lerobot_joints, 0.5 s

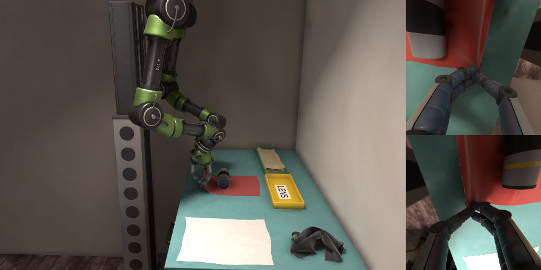R joints -40 -22 97 22 -103 40, 197 -83 856, 8 -1 -100, 100 -1 8, 0, tips 0 -8 145, 12 3 147, -12 3 147. L joints -34 -23 98 20 -104 34, 202 102 856, 8 0 -100, -100 0 -8, 0, tips 0 7 145, 12 -2 147, -12 -2 146. Torso joints 828. Base. Camera 266 -1498 1491, -5 96 -28, 100 5 -1
{"right_j1.pos": -39.5, "right_j2.pos": -21.6, "right_j3.pos": 96.9, "right_j4.pos": 22.0, "right_j5.pos": -102.9, "right_j6.pos": 39.7, "right_grip.pos": 0, "right_thumb_x.pos": 0.0, "right_thumb_y.pos": -8.1, "right_thumb_z.pos": 145.4, "right_index_x.pos": 11.5, "right_index_y.pos": 2.9, "right_index_z.pos": 147.2, "right_middle_x.pos": -11.5, "right_middle_y.pos": 2.7, "right_middle_z.pos": 146.5, "left_j1.pos": -34.2, "left_j2.pos": -22.7, "left_j3.pos": 97.6, "left_j4.pos": 19.6, "left_j5.pos": -104.3, "left_j6.pos": 33.7, "left_grip.pos": 0, "left_thumb_x.pos": 0.0, "left_thumb_y.pos": 7.0, "left_thumb_z.pos": 144.8, "left_index_x.pos": 11.5, "left_index_y.pos": -2.3, "left_index_z.pos": 146.7, "left_middle_x.pos": -11.5, "left_middle_y.pos": -2.2, "left_middle_z.pos": 146.4, "t1.pos": 828.1, "forward.pos": 0.0, "left.pos": 0.0, "turn_left.pos": 0.0}

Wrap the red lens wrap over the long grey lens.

{"right_j1.pos": -39.3, "right_j2.pos": -22.1, "right_j3.pos": 98.9, "right_j4.pos": 21.1, "right_j5.pos": -103.2, "right_j6.pos": 39.9, "right_grip.pos": 0, "right_thumb_x.pos": 0.0, "right_thumb_y.pos": 15.7, "right_thumb_z.pos": 132.1, "right_index_x.pos": 11.5, "right_index_y.pos": -16.6, "right_index_z.pos": 136.7, "right_middle_x.pos": -11.5, "right_middle_y.pos": -15.4, "right_middle_z.pos": 137.3, "left_j1.pos": -34.3, "left_j2.pos": -23.1, "left_j3.pos": 99.5, "left_j4.pos": 18.7, "left_j5.pos": -104.6, "left_j6.pos": 34.2, "left_grip.pos": 0, "left_thumb_x.pos": 0.0, "left_thumb_y.pos": -15.5, "left_thumb_z.pos": 131.7, "left_index_x.pos": 11.5, "left_index_y.pos": 16.6, "left_index_z.pos": 136.3, "left_middle_x.pos": -11.5, "left_middle_y.pos": 16.1, "left_middle_z.pos": 136.2, "t1.pos": 828.1, "forward.pos": 0.0, "left.pos": -0.1, "turn_left.pos": 0.0}
